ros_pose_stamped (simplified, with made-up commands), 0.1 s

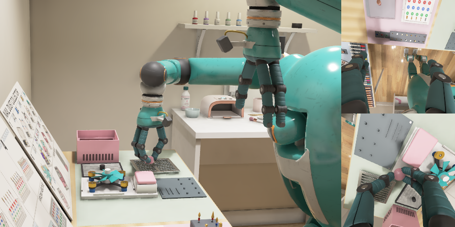R 469 -183 82, 0 0 -100, 89 45 0, 14, tips 0 -15 144, 12 16 146, -12 16 146. L 383 302 318, 0 0 -100, 0 -100 0, 126, tips 0 75 145, 12 -74 147, -12 -74 147. Base. Camera 746 1070 481, -25 -95 -21, -97 25 4
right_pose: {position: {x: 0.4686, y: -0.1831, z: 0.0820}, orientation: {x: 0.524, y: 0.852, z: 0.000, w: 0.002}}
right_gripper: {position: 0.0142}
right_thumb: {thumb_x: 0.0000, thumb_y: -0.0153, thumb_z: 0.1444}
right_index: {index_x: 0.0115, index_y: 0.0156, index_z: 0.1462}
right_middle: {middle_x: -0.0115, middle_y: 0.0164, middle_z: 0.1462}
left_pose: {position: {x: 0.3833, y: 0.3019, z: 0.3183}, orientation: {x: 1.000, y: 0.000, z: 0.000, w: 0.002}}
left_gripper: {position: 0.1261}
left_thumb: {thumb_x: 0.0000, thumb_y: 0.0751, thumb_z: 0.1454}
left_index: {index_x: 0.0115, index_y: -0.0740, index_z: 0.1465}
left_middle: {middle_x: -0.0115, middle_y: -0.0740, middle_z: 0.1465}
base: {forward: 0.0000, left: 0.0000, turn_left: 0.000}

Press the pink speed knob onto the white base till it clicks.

right_pose: {position: {x: 0.4802, y: -0.1880, z: 0.0651}, orientation: {x: 0.633, y: 0.774, z: 0.001, w: 0.005}}
right_gripper: {position: 0.0005}
right_thumb: {thumb_x: 0.0000, thumb_y: 0.0070, thumb_z: 0.1334}
right_index: {index_x: 0.0115, index_y: -0.0028, index_z: 0.1387}
right_middle: {middle_x: -0.0115, middle_y: -0.0035, middle_z: 0.1382}
left_pose: {position: {x: 0.3833, y: 0.3020, z: 0.3183}, orientation: {x: 1.000, y: 0.000, z: 0.000, w: 0.002}}
base: {forward: 0.0000, left: -0.0001, turn_left: 0.000}
